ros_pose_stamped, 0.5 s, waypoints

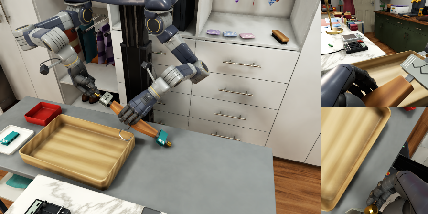R 482 81 217, -2 81 -58, -31 -56 -77, 11, tips 15 33 124, 23 59 125, 6 60 124, -10 40 64, -21 39 58. L 484 200 143, 2 -63 -77, -98 15 -14, 40, tips 15 -19 124, 21 -74 125, 4 -75 125, -13 -74 121, -28 -70 109. Base. Camera 1142 561 743, -75 -24 -61, -31 95 0
right_pose: {position: {x: 0.4817, y: 0.0807, z: 0.2166}, orientation: {x: -0.879, y: 0.135, z: 0.078, w: 0.450}}
right_gripper: {position: 0.0111}
right_thumb: {thumb_x: 0.0153, thumb_y: 0.0331, thumb_z: 0.1238}
right_index: {index_x: 0.0234, index_y: 0.0590, index_z: 0.1245}
right_middle: {middle_x: 0.0061, middle_y: 0.0595, middle_z: 0.1244}
right_ring: {ring_x: -0.0097, ring_y: 0.0398, ring_z: 0.0641}
right_little: {little_x: -0.0210, little_y: 0.0388, little_z: 0.0579}
left_pose: {position: {x: 0.4842, y: 0.2002, z: 0.1426}, orientation: {x: 0.596, y: -0.728, z: 0.267, w: 0.206}}
left_gripper: {position: 0.0399}
left_thumb: {thumb_x: 0.0152, thumb_y: -0.0194, thumb_z: 0.1245}
left_index: {index_x: 0.0211, index_y: -0.0737, index_z: 0.1253}
left_middle: {middle_x: 0.0043, middle_y: -0.0748, middle_z: 0.1250}
left_ring: {ring_x: -0.0127, ring_y: -0.0737, ring_z: 0.1214}
left_little: {little_x: -0.0276, little_y: -0.0701, little_z: 0.1091}
base: {forward: 0.0000, left: 0.0000, turn_left: 0.000}

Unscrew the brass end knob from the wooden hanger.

right_pose: {position: {x: 0.4809, y: 0.0801, z: 0.2175}, orientation: {x: -0.847, y: -0.272, z: -0.132, w: 0.437}}
right_gripper: {position: 0.0000}
right_thumb: {thumb_x: 0.0163, thumb_y: 0.0461, thumb_z: 0.1196}
right_index: {index_x: 0.0222, index_y: 0.0535, index_z: 0.1225}
right_middle: {middle_x: 0.0056, middle_y: 0.0540, middle_z: 0.1220}
right_ring: {ring_x: -0.0096, ring_y: 0.0396, ring_z: 0.0584}
right_little: {little_x: -0.0203, little_y: 0.0389, little_z: 0.0541}
left_pose: {position: {x: 0.4833, y: 0.2003, z: 0.1438}, orientation: {x: 0.597, y: -0.729, z: 0.264, w: 0.205}}
left_gripper: {position: 0.0254}
left_thumb: {thumb_x: 0.0182, thumb_y: -0.0584, thumb_z: 0.1095}
left_index: {index_x: 0.0200, index_y: -0.0515, index_z: 0.1194}
left_middle: {middle_x: 0.0043, middle_y: -0.0621, middle_z: 0.1212}
left_ring: {ring_x: -0.0122, ring_y: -0.0686, ring_z: 0.1204}
left_little: {little_x: -0.0277, little_y: -0.0680, little_z: 0.1092}
base: {forward: -0.0006, left: 0.0005, turn_left: 0.000}
